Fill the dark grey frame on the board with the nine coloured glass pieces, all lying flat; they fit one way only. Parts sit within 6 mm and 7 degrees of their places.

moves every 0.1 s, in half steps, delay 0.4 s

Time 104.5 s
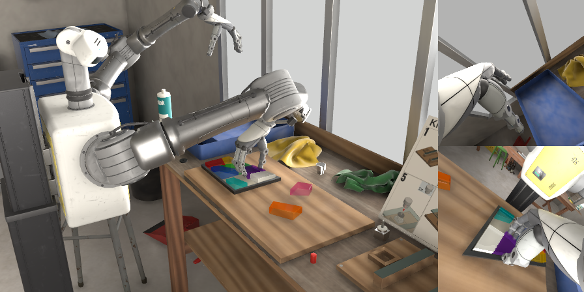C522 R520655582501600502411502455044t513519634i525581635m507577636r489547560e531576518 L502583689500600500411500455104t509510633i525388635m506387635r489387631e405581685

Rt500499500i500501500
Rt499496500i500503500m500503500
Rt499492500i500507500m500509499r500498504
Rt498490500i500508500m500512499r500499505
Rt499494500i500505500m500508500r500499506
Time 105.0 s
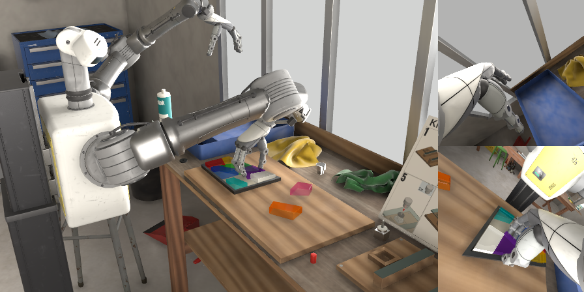C522 R520655582501600501411502455047t513518634i526583636m507579636r489547560e531576518 L502583689500600500411500455104t509510633i525388635m506387635r489387631e405581685

Rt500499500i500501500m500503500r500499506
R498498498t500502500r500499505
R498494498t500503500i500499500r500498504
R498480498
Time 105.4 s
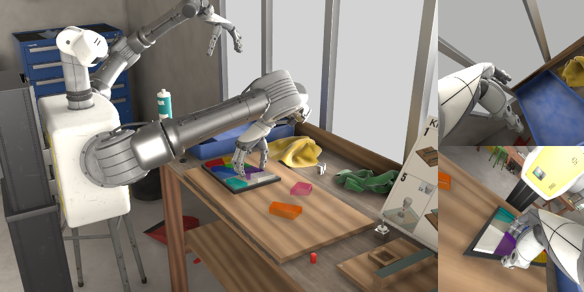C522 R520656582501600501411501455061t512511634i526590636m507587635r489545563e531576518 L502583689500600500411500455104t509510633i525388635m506387635r489387631e405581685

R503466494500502500500
R516460484500512500500r500500501
R532464470500524500500
R557472449500542500500
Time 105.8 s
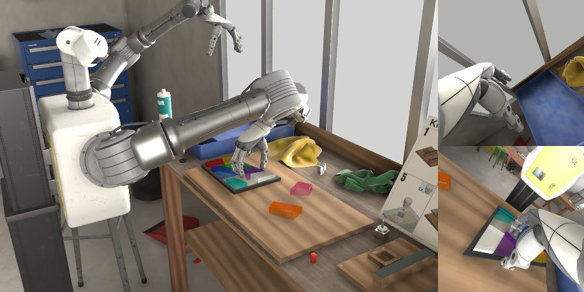C522 R520655582501600501411501455064t512511634i526591636m507590635r489544570e531576518 L502583689500600500411500455104t509510633i525388635m506387635r489387631e405581685

R577482431500558500500e515492411
R596494413500570502500
R600500408500574502500
R593506415500568500500
